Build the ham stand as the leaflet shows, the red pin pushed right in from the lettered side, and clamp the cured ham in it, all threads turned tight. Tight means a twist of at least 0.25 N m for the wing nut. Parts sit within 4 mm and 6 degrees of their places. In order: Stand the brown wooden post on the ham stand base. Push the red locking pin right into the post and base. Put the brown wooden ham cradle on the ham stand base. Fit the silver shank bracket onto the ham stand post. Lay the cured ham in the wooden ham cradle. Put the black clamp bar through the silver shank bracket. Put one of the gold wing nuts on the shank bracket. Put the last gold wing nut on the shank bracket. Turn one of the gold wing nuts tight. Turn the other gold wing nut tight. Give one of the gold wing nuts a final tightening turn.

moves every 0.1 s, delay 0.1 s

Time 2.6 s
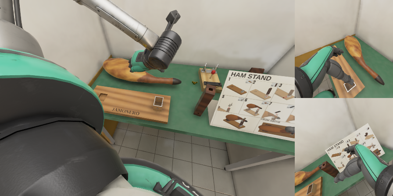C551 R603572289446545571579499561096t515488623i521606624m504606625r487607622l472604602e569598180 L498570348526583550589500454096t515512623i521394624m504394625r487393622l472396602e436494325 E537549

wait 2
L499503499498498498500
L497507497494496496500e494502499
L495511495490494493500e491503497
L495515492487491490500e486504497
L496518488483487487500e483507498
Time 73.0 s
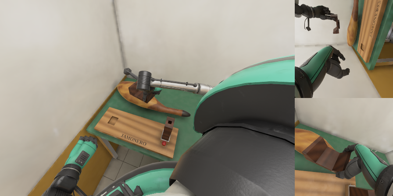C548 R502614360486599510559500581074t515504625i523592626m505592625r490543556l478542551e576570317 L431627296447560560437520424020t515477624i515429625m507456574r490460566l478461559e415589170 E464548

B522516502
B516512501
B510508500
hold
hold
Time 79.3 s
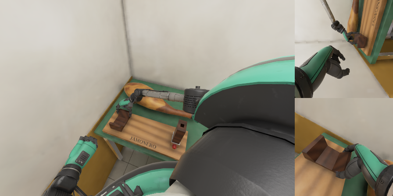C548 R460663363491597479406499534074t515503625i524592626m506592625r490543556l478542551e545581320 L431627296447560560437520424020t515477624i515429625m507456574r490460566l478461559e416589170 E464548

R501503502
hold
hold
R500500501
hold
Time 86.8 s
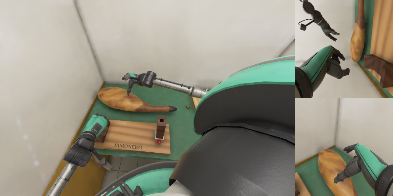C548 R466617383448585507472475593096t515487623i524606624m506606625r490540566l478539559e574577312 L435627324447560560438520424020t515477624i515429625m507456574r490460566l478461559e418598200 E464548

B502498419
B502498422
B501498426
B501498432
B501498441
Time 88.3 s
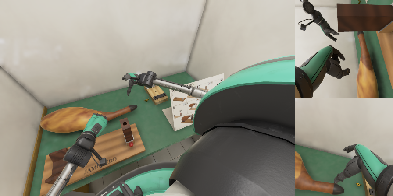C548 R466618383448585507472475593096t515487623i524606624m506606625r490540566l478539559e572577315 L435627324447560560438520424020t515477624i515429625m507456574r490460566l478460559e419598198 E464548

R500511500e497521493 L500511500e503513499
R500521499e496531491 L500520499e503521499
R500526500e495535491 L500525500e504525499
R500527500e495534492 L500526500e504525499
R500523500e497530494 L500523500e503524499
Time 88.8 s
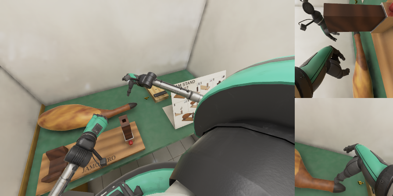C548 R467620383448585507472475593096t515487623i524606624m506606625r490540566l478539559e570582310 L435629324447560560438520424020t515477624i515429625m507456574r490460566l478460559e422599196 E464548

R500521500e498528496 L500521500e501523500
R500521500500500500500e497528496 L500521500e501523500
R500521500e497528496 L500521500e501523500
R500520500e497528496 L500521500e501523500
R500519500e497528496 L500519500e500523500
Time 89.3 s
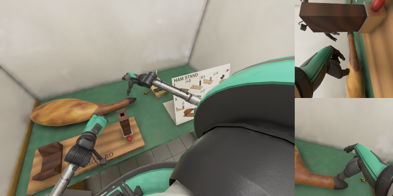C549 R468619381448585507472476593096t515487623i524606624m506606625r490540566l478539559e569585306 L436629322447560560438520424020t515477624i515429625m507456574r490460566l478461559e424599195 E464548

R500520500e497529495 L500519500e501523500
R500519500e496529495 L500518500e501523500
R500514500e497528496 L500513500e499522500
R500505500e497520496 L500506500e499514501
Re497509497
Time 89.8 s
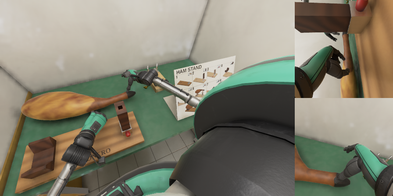C550 R469616379448585507472475593096t515487623i524606624m506606625r490540566l478539559e569588302 L438626320447560559438520424020t515477624i515429625m507456574r490460566l478460559e425599193 E464548

hold
hold
hold
hold
Ri499500500m500497500
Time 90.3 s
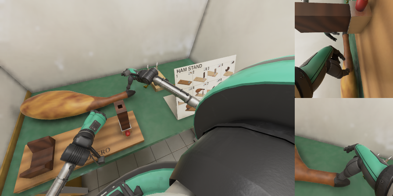C550 R469616379448585507472475593096t515487623i524606624m506606625r490540566l478539559e569588302 L438625320447560560438520424020t515477624i515429625m507456574r490460566l478461559e425599193 E464548

Ri496500500m499477497
Ri493500500m499450480
Ri493500499m500445457
Rm501465457
Rm501487473 L500500500
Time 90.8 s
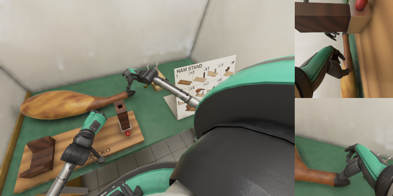C550 R469616379448585507472475593073t515488623i516605624m505546587r490540566l478539559e569588302 L438625320447560560438520424020t515477624i515429625m507456574r490460566l478460559e425599193 E464548

hold
Rm500499495
hold
hold
hold
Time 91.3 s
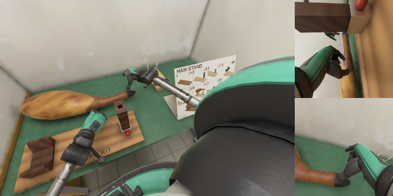C550 R469616379448585507472475593072t515487623i516606623m506544575r490540566l478539559e569588302 L438625320447560560438520424020t515477624i515429625m507456574r490460566l478461559e425599193 E464548

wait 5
R504500502500503501500t500503501i499490502
R509501504500506502500t500509501
R514502508500510504500t501504501i500490502m500500499
R519502511499513506500t501517504i501480502m500500497r500500498l500501499
R523503513499516507500t500504500i500499500m500499500r500500501l501500500
R525503514500517507500t500510501i500494500m500500499r500500499
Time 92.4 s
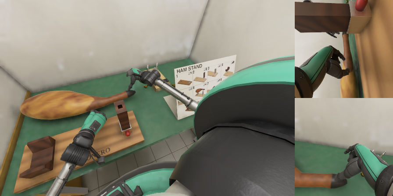C550 R476616383444582515488475596052t515499626i515587627m506544573r490540565l478539559e569593295 L438625320447560560438520424020t515477624i515429625m507456574r490460566l478460559e425599193 E464548

R525503514500517507500t500493498i500510499m500500501r500500501l500500501
R524503514499518507500t500495499i500504500
R524503514499518506500t500496499i500507499m500500501
R524504514499518506500
R524503514500518507500
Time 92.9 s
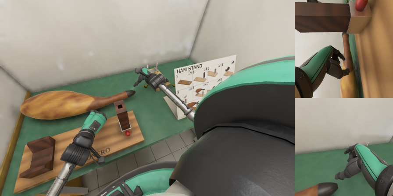C550 R488617391441574532521476595057t515497625i515595626m506544574r490540566l478539560e562599284 L438625320447560560438520424020t515477624i515429625m507456574r490460566l478460559e425599193 E464548

R524503514500518507500
R524503514500518507500e479507489
R523503514499518507500e484504495
R523502514499518507500e488502499
R523502515500518507500e490501502
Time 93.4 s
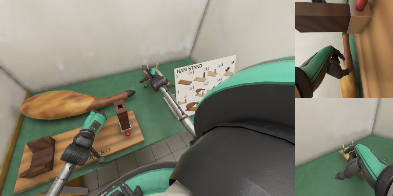C550 R501618399444567549552483583057t515498625i515596625m506544574r490540566l478539560e553602280 L438626320447560560438520424020t515477624i515429625m507456574r490460566l478461559e425599193 E464548

R523502515500518507500e491500504
R523502514499517507500e492500506
R523502514499517506500e493499508
R523503515499518506500e495497512
R521505518500518507500e493496516
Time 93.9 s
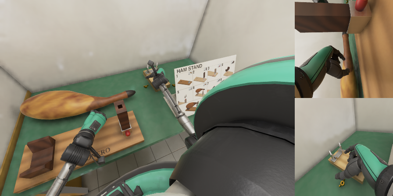C550 R514619408454561564577492563057t515498625i515596625m506544574r490540566l478539560e550602283 L438625320447560560438520424020t515477624i515429625m507456574r490460566l478460559e425599193 E464548

R518508521500517507500e486495518
R509513525499513505500
R500515527499509503500
R496515522
R495511515
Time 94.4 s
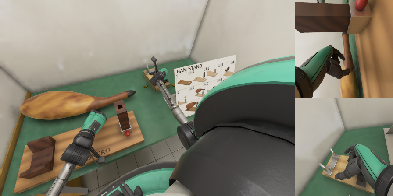C550 R520625420464557574590500544057t515498625i515596625m506544574r490540566l478539560e541598294 L438626320447560560438520424020t515477624i515429625m507456574r490460566l478460559e425599193 E464548

R497505507
hold
hold
hold
hold
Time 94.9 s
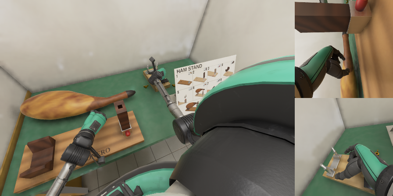C550 R519627423465558574590500543057t515498625i515596625m506544574r490540566l478539560e540597296 L438626320447560560438520424020t515477624i515429625m507456574r490460566l478460559e425599193 E464548

hold
hold
hold
R501500500
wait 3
R497503505
R495507510
R493509514
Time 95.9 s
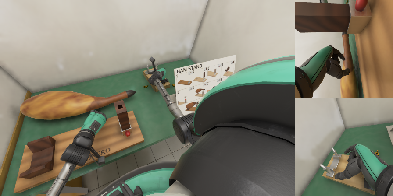C550 R518628425465558574590500543057t515498625i515596625m506544574r490540566l478539560e539596298 L438626320447560560438520424020t515477624i515429625m507456574r490460566l478461559e425599193 E464548

R493510515
R493508515501500500500
R495507512
R497504507
hold
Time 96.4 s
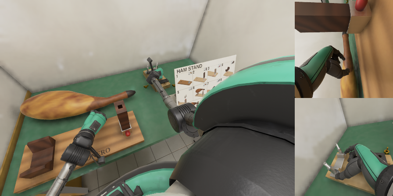C550 R516633432465557574590500543057t515498625i515596625m506544574r490540566l478539560e535591306 L438626320447560560438520424020t515477624i515429625m507456574r490460566l478461559e425599193 E464548

hold
hold
R501501500t500504500i500494500
hold
R501501500t500499500i500494500
Ri500494500
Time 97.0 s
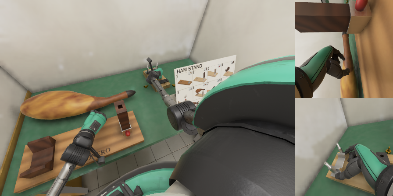C550 R516633432465557574590500543053t515499624i515591625m506544574r490540566l478539560e535591306 L438626320447560560438520424020t515477624i515429625m507456574r490460566l478460559e425599193 E464548

R501501501i500494500
Ri500494500
R500501500t500506501i500493501
Rt500521501i500480499m500500497r500500498l500500498
Rt501535499i502468495r500500497l501500497
Rt502538498i503465493m500500497
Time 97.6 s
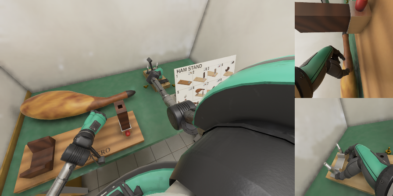C550 R516633432465557574590499543052t515498625i515586626m506544573r490540565l478539559e535591306 L438626320447560560438520424020t515477624i515429625m507456574r490460566l478461559e425599193 E464548

Rm500500497r500500497l501501497
Rm500500497r500500497
Rm500500497l500500498
Rm500500497r500500497l500500498
Ri502466494
Rt501529500i501476498m501500500r500501500l501500500
Rt500513501i499494501m500500505r500501504l501499502
Rt500502500i499508500m500500507r500499504l500499505
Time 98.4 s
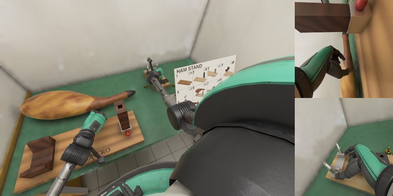C550 R516633432465557574590500543052t516498625i516586626m506544567r490540560l479540554e534591306 L438626320447560560438520424020t515477624i515429625m507456574r490460566l478460559e425599193 E464548

Rt500501499i499509499r500498503
Rt500500499i499509499m500500503r500500502
Ri499507499r500500502l500500502
Rt499500500m500500501l500500502
Ri499502500r500501501l500500502
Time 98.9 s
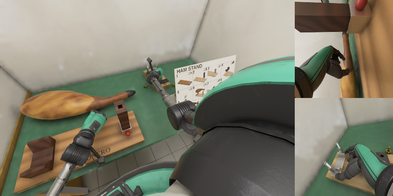C550 R516633432465557574590500543057t515498624i515597625m506544574r491539565l479539559e534591306 L438626320447560560438520424020t515477624i515429625m507456574r490460566l478461559e425599193 E464548

R501500500r500501501
R501499500i499499500
Ri499498500l500501501
Ri499498500
R500499500t501502501i500498500
Ri500498500
Ri500498500l500500499
hold
Rt500499500i500496500
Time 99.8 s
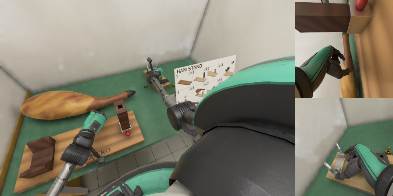C550 R516633432465557574590500543056t515498625i514594625m506544574r491540566l479540560e535591306 L438626320447560560438520424020t515477624i515429625m507456574r490460566l478461559e425599193 E464548

Ri500494500
Ri500494500
Rt500499500i500494500
Ri500494500
Ri500494500
Rt500512501i501487500m500500499r499500499l500500499
Rt501526501i502475498m500500497r500500497l500500497
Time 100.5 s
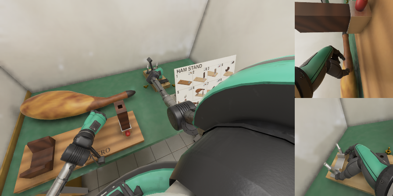C550 R516633432465557574590500543053t515497625i515586625m506544574r491540566l479540560e535591306 L438626320447560560438520424020t515477624i515429625m507456574r490460566l478461559e425599193 E464548

Rt502537498i504467494
Rm500500497r500500497
Rt501534495i503466491m500500497r500500497l501501498
Rm500500497l501501498
R499499500500500500500m500500497r500500497l501501498
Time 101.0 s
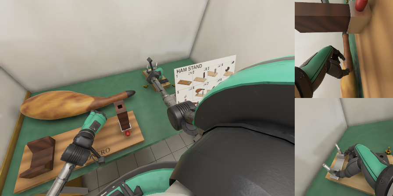C550 R516633432465557574590500543043t516505625i515582625m506544570r490540562l479540556e535591306 L438626320447560560438520424020t515477624i515429625m507456574r490460566l478460559e425599193 E464548

Ri504466492m500500497r500500497l500500498
hold
R500499500m500500497r500501497l500500498
R500493500
R500485500m500500497l500501498
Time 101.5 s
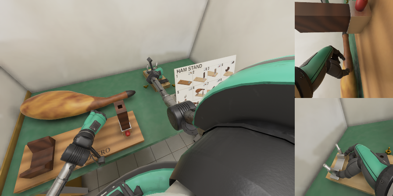C550 R516633432465557574590500543043t515505625i515582625m506544565r491541558l479541553e535591306 L438626320447560560438520424020t515477624i515429625m507456574r490460566l478460559e425599193 E464548

R500476500
R500470499t504533496m500501498r499501499
R498466497
R494467495
R484471489t505533496r500502499l500500499e500504495
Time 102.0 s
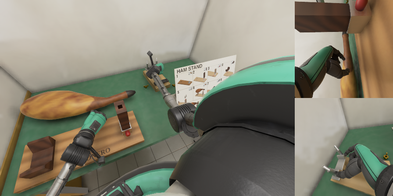C550 R515620431465557574590500543043t513505625i515581625m506545562r490542556l478542552e535592303 L438626320447560560438520424020t515477624i515429625m507456574r490460566l478460559e425599193 E464548

R475478482e503505494
R470487479e503505494
R472495479e503503496
R478499484e501502496
R486499489e499501497
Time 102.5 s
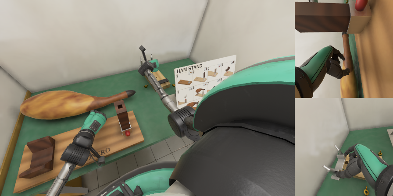C550 R503613422465557574590500543043t514505625i515581625m506545562r490543555l478542551e536594300 L438625320447560560438520424020t515477624i515429625m507456574r490460566l478461559e425599193 E464548

R493499494
hold
hold
hold
B496501500
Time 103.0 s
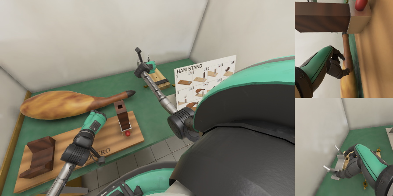C550 R500613420465557574590500543043t514505625i515581625m506545562r490543555l478542551e536595300 L438626320447560560438520424020t515477624i515429625m507456574r490460566l478461559e425599193 E464548

B484504500
R500497498 B469507501
Rt505534496 B456510501
B448511502
B448511502
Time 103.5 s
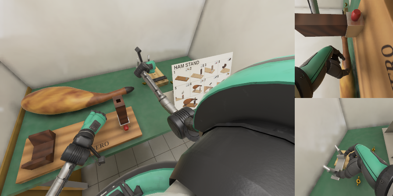C550 R500613420465558574590500543043t515505625i515581625m506545562r490543555l478542551e537594297 L438626320447560559438519424020t515477624i515429625m507456574r490460566l478460559e426599189 E464548

B456510502
B470507501
B486503500
hold
hold
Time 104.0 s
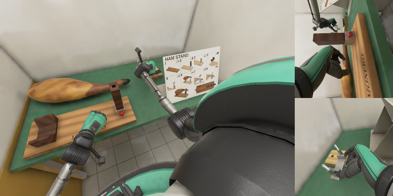C550 R499612421464557574590500543043t515505625i515581625m506545562r490543555l478542551e535595301 L438625321447560560437520425020t515477624i515429625m507456574r490460566l478460559e425599194 E464548

hold
hold
hold
hold
hold
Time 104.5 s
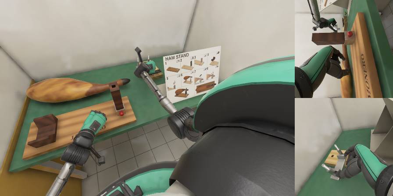C550 R500612421464557574590500543043t515505625i515581625m506545562r490543555l478542551e535595300 L438626320447560560438520424020t515477624i515429625m507456574r490460566l478460559e425599193 E464548

hold
hold
hold
R499494494500497500500
R497491488500493501500
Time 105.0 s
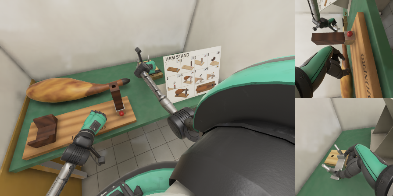C550 R500613420464557574590500544043t515505625i515581625m506545562r490543555l478542551e536595299 L438626320447560560438520424020t515477624i515429625m507456574r490460566l478460559e425599193 E464548

R494485481501489502500
R492480474501485502500
R490476470501482502500
R490475468501480502500e534505486
R489474468501479503500e536501489
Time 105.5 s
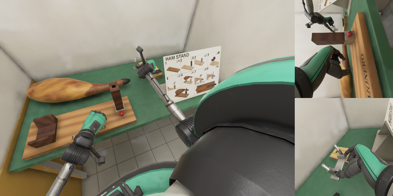C550 R494604408446556563577502564043t515505625i515581625m506545562r490543555l478542551e548599291 L438626320447560560438520424020t515477624i515429625m507456574r490460566l478460559e425599193 E464548

R488475468501479503500e535498492
R488474469501479503500e533495495
R488475468501480502500e533493498
R488474468501480502500
R488475468501479502500
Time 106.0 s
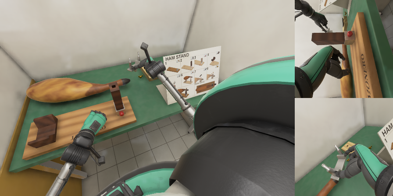C550 R487592390426553540549502587043t516505625i515581625m506545562r490543555l478542551e565597289 L438626320447560560438520424020t515477624i515429625m507456574r490460566l478460559e425599193 E464548

R488474469501479503500
R487474469501479503500
R487474469501479503500
R487474469501479503500
R487474469501480503500e523479513
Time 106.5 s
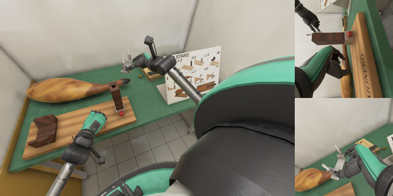C550 R479579372414550511514502599043t516505625i515581625m506545562r490543555l478542551e578589292 L438626320447560560438520424020t515477624i515429625m507456574r490460566l478460559e425599193 E464548

R486474469501480502500e520478515
R486474469500479502500e515479516
R486474470500479503500e511481515
R487479471501480503500
R488486474501482503500
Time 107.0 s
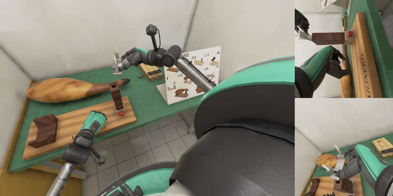C550 R472568355414547480478501598043t516505625i515581625m506545562r490543555l478542551e585580299 L438626320447560560438520424020t515477624i515429625m507456574r490460566l478460559e425599193 E464548

R491502481500487502500
R495516489500492501500
R498521496
R500517499
R500510500
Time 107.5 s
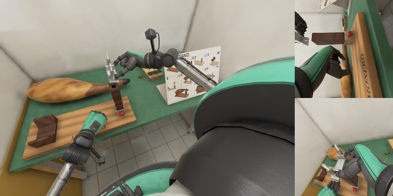C550 R469572347418546467462500593043t516505625i515581625m506545562r490543555l478542551e586580298 L438626320447560560438520424020t515477624i515429625m507456574r490460566l478460559e425599193 E464548

hold
hold
hold
hold
hold
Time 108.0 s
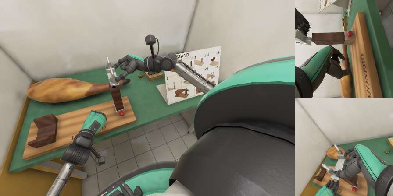C550 R468574347418546467463500593043t516505625i515581625m506545562r490543555l478542551e586580297 L438626320447560560438520424020t515477624i515429625m507456574r490460566l478460559e425599193 E464548

R500498499
hold
Rt503534496
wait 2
R500500500
R499502499
R498503498500499500500
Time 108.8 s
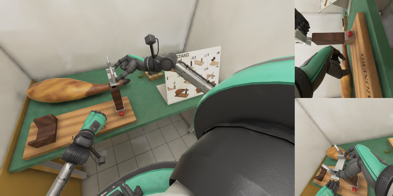C550 R468574347418546467463500593043t515505625i515581625m506545562r490543555l478542551e586581297 L438626320447560560438520424020t515477624i515429625m507456574r490460566l478460559e425599193 E464548

R498504497
R499504497501499499500
R499505497
R499505498
R499505499
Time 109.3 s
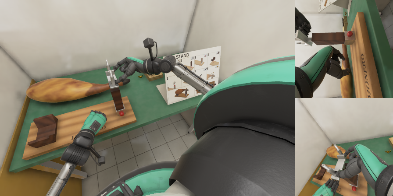C550 R467577346419547466461499592043t515505625i515581625m506545562r490543555l478542551e586581297 L438626320447560560438520424020t515477624i515429625m507456574r490460566l478460559e425599193 E464548

R500505500
R501505500
R501505500500499500500
R500504500
R500504500
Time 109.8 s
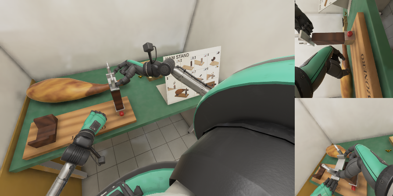C550 R467580346419548466461499592043t515505625i515581625m506545562r490543555l478542551e586581296 L438626320447560560438520424020t515477624i515429625m507456574r490460566l478460559e425599193 E464548

R500504499
R500505499
R500505500
R500505500
R500504500500499500500
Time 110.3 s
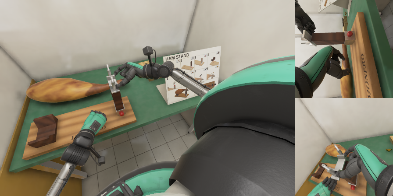C550 R467583346419548466460499592043t515505625i515581625m506545562r490543555l478542551e586582295 L438626320447560560438520424020t515477624i515429625m507456574r490460566l478460559e425599193 E464548

R500504500
R501504500
R501505499
R500505499
hold
